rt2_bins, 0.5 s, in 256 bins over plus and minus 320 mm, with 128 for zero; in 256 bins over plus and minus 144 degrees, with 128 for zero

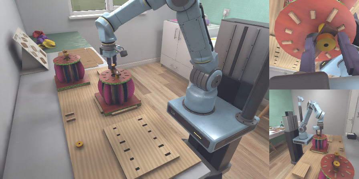R 449 -246 213, 0 0 -100, -79 -62 0, 35. Base. Camera 677 475 540, -38 -76 -53, -89 45 0

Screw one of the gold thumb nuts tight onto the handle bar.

0 122 130 128 128 128 182 133 128 128 128
